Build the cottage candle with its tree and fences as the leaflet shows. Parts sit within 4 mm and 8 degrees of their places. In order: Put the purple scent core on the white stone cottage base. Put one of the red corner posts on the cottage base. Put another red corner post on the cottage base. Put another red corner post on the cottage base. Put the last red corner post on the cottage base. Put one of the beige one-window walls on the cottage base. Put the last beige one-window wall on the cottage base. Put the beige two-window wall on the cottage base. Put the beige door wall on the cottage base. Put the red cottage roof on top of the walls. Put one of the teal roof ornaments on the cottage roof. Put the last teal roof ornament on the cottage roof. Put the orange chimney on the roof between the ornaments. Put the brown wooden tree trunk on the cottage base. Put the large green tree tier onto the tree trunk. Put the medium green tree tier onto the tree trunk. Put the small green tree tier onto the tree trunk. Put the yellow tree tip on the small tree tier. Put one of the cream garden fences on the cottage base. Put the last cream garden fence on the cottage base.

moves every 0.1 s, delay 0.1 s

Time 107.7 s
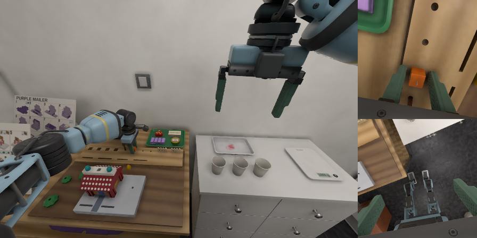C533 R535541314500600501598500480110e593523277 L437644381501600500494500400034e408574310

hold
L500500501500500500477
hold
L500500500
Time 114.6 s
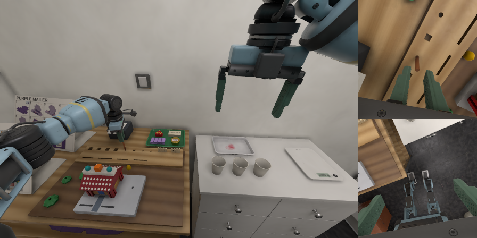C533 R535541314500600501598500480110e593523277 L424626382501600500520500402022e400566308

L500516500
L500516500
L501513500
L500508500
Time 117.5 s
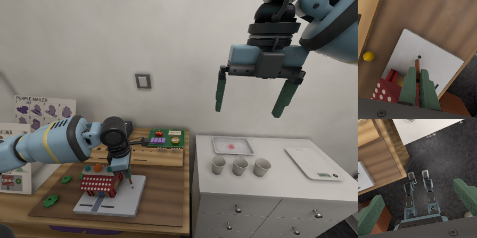C533 R535541314500600501598500480110e593523277 L451623327501600500520500402006e380567294

L501503499
hold
hold
L499505500
L499510500
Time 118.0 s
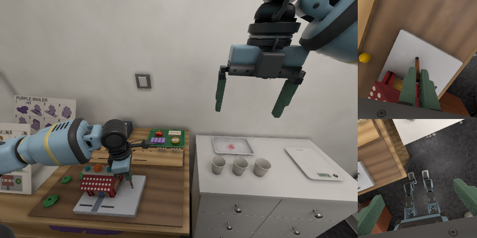C533 R535541314500600501598500480110e593523277 L451624326501600500520500402006e380567294

L499510500
L500507501
L500506500
L500506500
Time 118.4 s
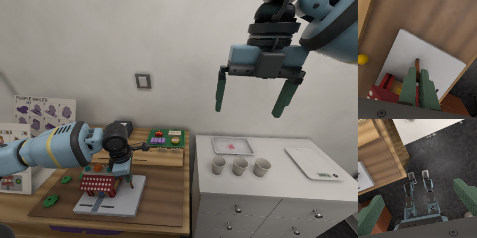C533 R535541314500600501598500480110e593523277 L451628326501600500520500402006e380569294

L500508500
L500509500
L500507500
L500505500
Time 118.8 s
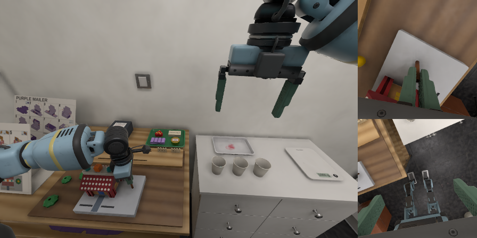C533 R535541314500600501598500480110e593523277 L451631326501600500520500402006e380570294

hold
L500501500
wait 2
L500501500500501500516
hold
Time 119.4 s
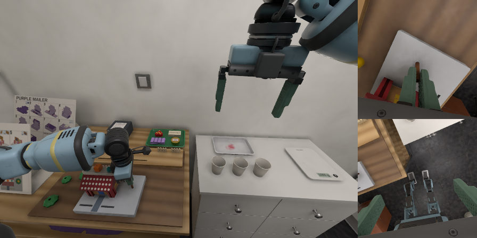C533 R535541314500600501598500480110e593523277 L451632326501600500520500402006e380570294

hold
hold
L500495500
L500486500e499491501
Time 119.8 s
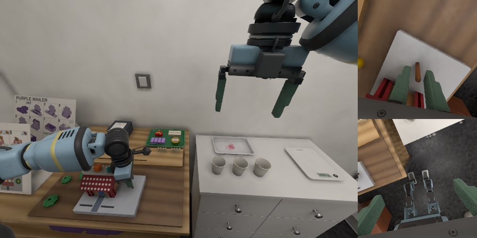C533 R535541314500600501598500480110e593523277 L451632326501600500520500402022e380571294

L500473500500498500500
L500461500500495499500
L496454501501493498500
L489452503501493497500
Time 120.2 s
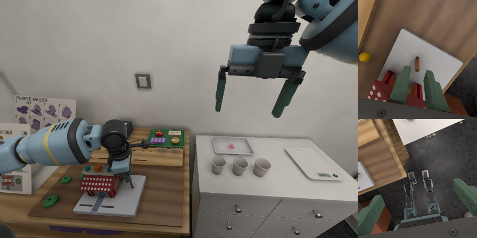C533 R535541314500600501598500480110e593523277 L451619326502600501524500403022e378564293

L478457506500492497500
L466466509500492498500
L457476512500492498540
L452486514501492498540
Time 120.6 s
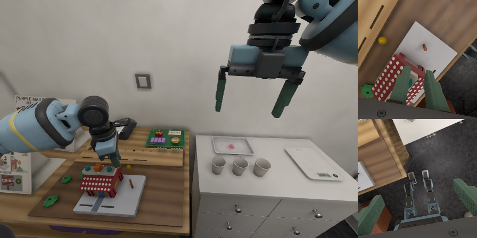C533 R535541314500600501598500480110e593523277 L442604329505600502534500406022e373559288

L450494514501492498540
L450499514501492498528
L450501515501492498500
L450504515501492498500
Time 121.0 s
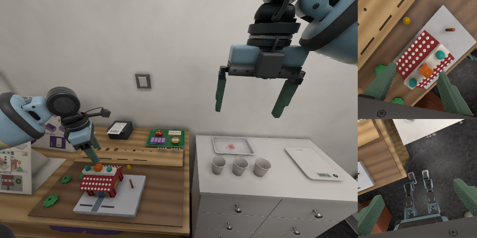C533 R535541314500600501598500480110e593523277 L421600335508600504545500411072e364558276

L451509515501492498500
L453517514502492498500
L459527512502492499500
L468537509502491499500
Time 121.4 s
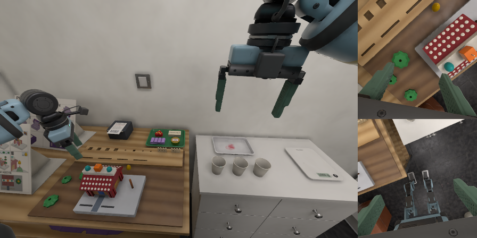C533 R535541314500600501598500480110e593523277 L400604342511599506555499417072e360557268

L480545507502491499500
L491550504502492499500
L498550502502493498500
L500546501501493498500
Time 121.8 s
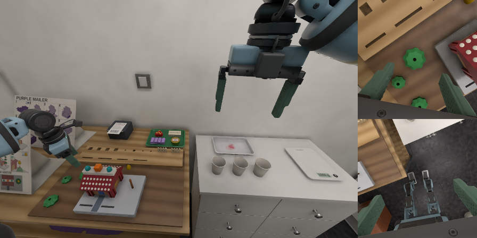C533 R535541314500600501598500480110e593523277 L390622345512599510565500424072e359560266

L501537500501494499500e502504504
L501526500501497500500
L500514501
L500506500500499500500
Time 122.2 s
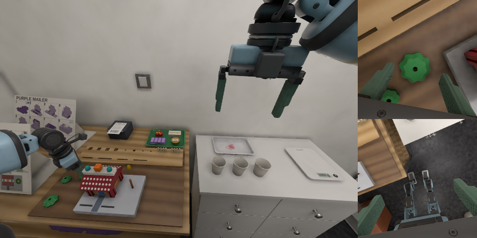C533 R535541314500600501598500480110e593523277 L390638345513598513571500430072e360562267

L500501500
hold
hold
L500508500
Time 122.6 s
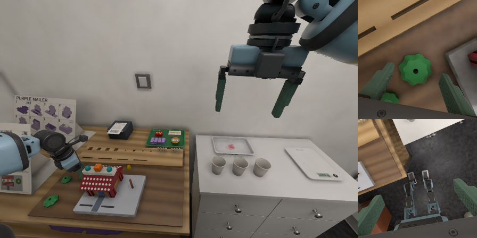C533 R535541314500600501598500480110e593523277 L390640345513598513572499430072e360562267

L499516501
L499517501500501500500
L500513501
hold
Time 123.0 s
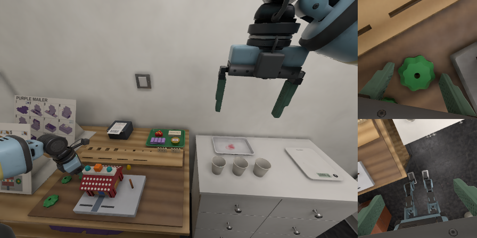C533 R535541314500600501598500480110e593523277 L390646345513598513571499430072e361564269

L500502500
hold
L500500500500500500478
hold
hold
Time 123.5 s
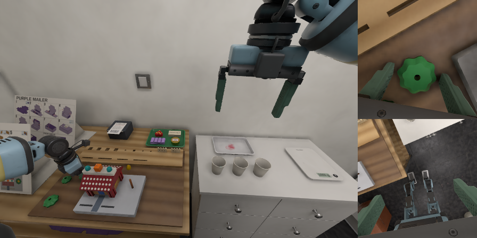C533 R535541314500600501598500480110e593523277 L390647345513598513571499430069e361564269

hold
hold
L500500500500500500492
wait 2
L500488500500496500500
L500475500500492500500
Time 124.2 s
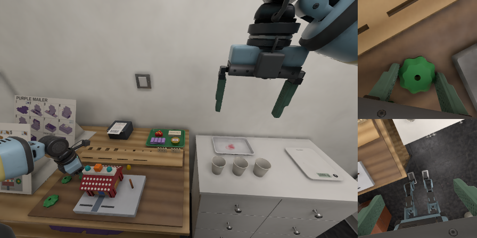C533 R535541314500600501598500480110e593523277 L390647345513598513572499430057e361564269

L499460500500487500500
L500452499500484500500
L502447499500481500500
L506448498499481500500
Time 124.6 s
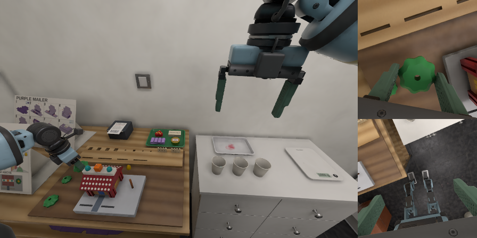C533 R535541314500600501598500480110e593523277 L390629345510598516584500446057e359560265

L514452496499481500500
L524456493500481500500
L534464490500481499500
L541471488500481499500
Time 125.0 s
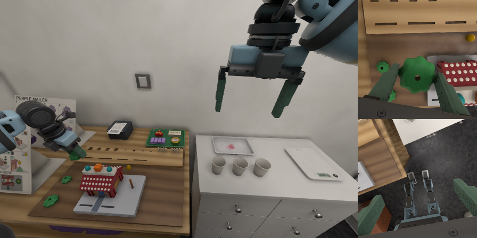C533 R535541314500600501598500480110e593523277 L399607342505598518597500476057e358557265

L546478487499481500500e508498519
L548483487499481500500
L550486487500481500500
L550488486500481499500
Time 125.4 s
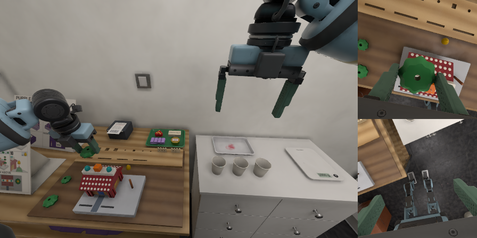C533 R535541313500600501598500480110e593523277 L417599337500598518600500500057e361556271

L550492485500481499500
L549496485500481500500
L548506486499481500500e529502535
L544518488499481499500e530505531
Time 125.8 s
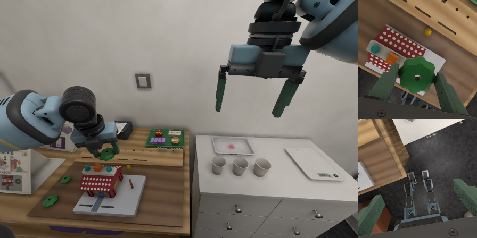C533 R535541314500600501598500480110e593523277 L441597330495598517595499531057e374557289

L532533491500481500500e523512522
L519545493500481500500
L508548497501482499500
L502545499501483499500
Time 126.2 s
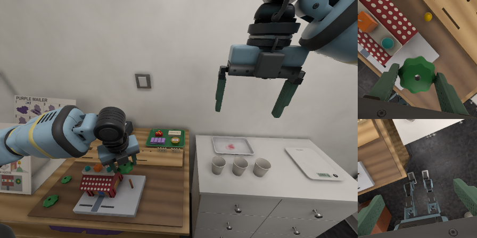C533 R535541314500600501598500480110e593523277 L450612327491598515584499554057e381562296

L500534500500488500500
L500522500500494500500
L499511500
hold
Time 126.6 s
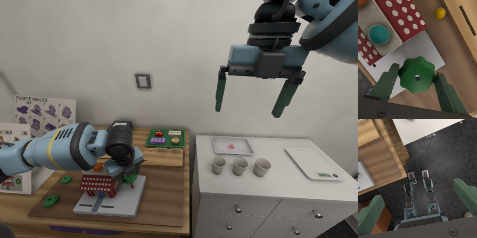C533 R535541314500600501598500480110e593523277 L451625327489598514575499566057e382569296

hold
hold
L500501500500499500500
L500503500
L500505500
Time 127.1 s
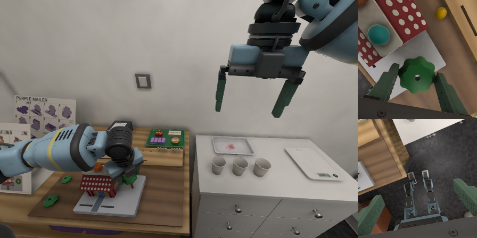C533 R535541314500600501598500480110e593523277 L451625327490598514575499566057e382570296

L500505500
L500505500
L500506500
hold
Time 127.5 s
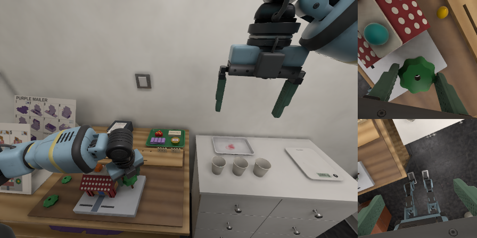C533 R535541314500600501598500480110e593523277 L451627327489598514575499566057e382570296

hold
L500500500
hold
L500501499
L500507500
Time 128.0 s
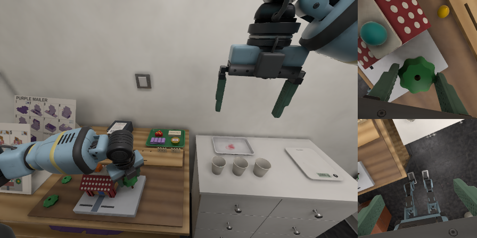C533 R535541314500600501598500480110e593523277 L451628327490598514575499566057e382571296

L500514500
L500519500e502504500
L500521500
L500519500
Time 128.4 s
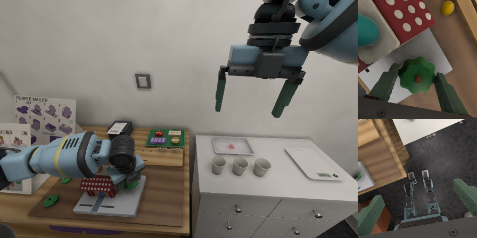C533 R535541314500600501598500480110e593523277 L451635327489598514575499566057e383573296

L500517499
L500511500
L500507500
hold
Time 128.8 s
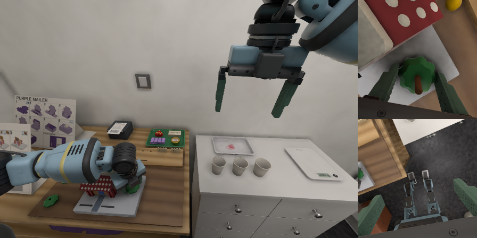C533 R535542314500600501598500480110e593523277 L451641327490598514575499566057e383575295

hold
hold
L500501500500500500515
hold
hold
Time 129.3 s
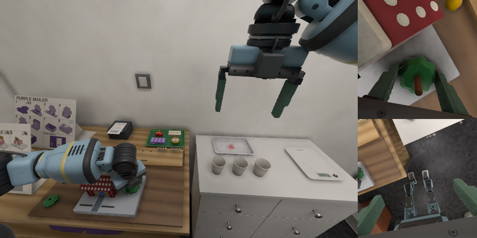C533 R535542314500600501598500480110e593523277 L451641327490598514575499566065e383576295

hold
L500495500
L500486500
L500473500
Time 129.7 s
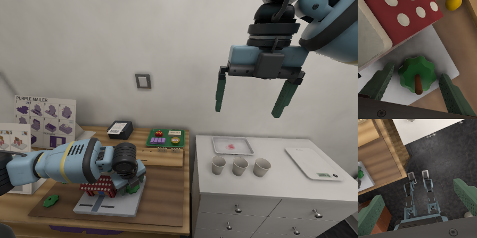C533 R535542314500600501598500480110e593523277 L451639327490598514575499566072e383575295

L500460500
L499452500
L496449499e495477501
L487452497e489476495
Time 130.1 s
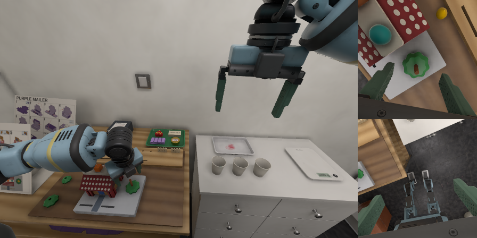C533 R535541314500600501598500480110e593523277 L450622327490598514575498566072e382570296

L476457496
L465466495499500500490
L456475494
L452484493
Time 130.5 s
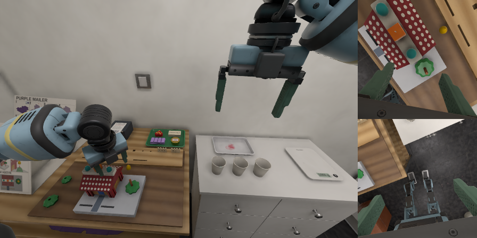C533 R535541314500600501598500480110e593523277 L438605325489598514575499566065e374561290

L450491493
L449496493
L448498492
L448498493
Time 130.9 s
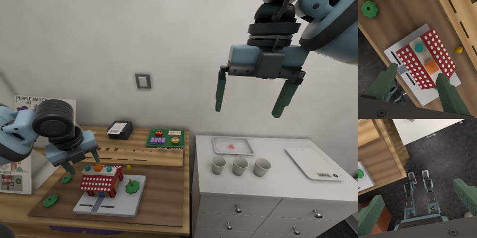C533 R535541314500600501598500480110e593523277 L417602322489598514575499566062e361557271

L448498493
L448500493500500500500
L448501493
L449507493e494496463
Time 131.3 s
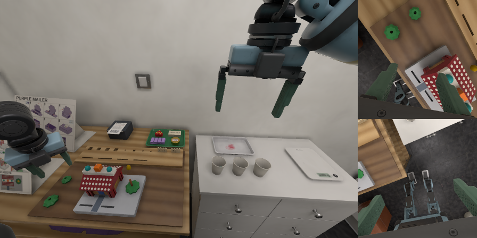C533 R535541314500600501598500480110e593523277 L394601319489598514575499566062e354553251

L451515493
L458525495
L468536496
L480545497
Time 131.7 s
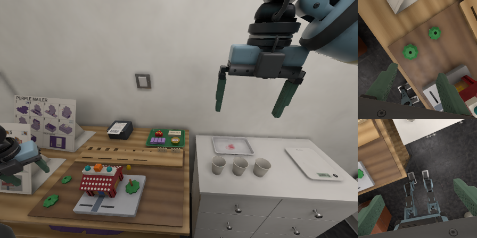C533 R535541314500600501598500480110e593523277 L375609316489598514575499566062e353551237

L491549499
L498549500
L500546500
L500536500
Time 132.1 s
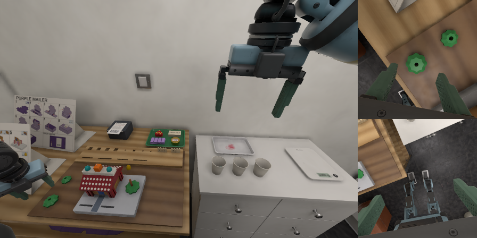C533 R535541314500600501598500480110e593523277 L371630316489599513575499566062e353551238

L500525500
L500514500
hold
hold
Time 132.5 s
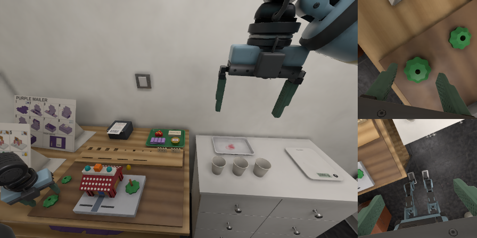C533 R535541314500600501598500480110e593523277 L371640316489599513575499566062e353552242

hold
hold
L501508501
L501516502500501501500
L501518501
